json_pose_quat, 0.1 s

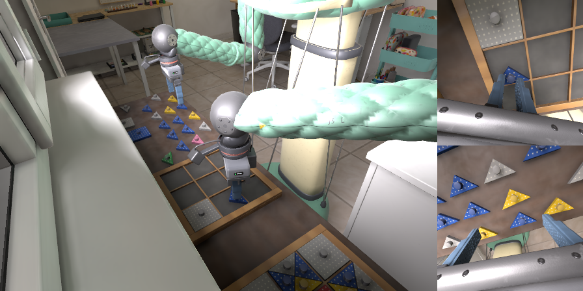R 429 -151 73, 0 0 -100, 0 -100 0, 110. L 447 373 44, 0 0 -100, -34 -94 0, 19. Base. Camera 636 751 502, -30 -74 -60, -90 42 -7
{"right": {"position": [0.429, -0.151, 0.073], "rotation": [0.001, 1.000, 0.000, -0.001], "gripper": 0.110}, "left": {"position": [0.447, 0.373, 0.044], "rotation": [0.000, 0.985, -0.171, 0.000], "gripper": 0.019}, "base": [0.000, 0.000, 0.000]}

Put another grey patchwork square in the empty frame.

{"left": {"position": [0.442, 0.400, 0.062], "rotation": [0.001, 0.985, -0.175, 0.000], "gripper": 0.028}}
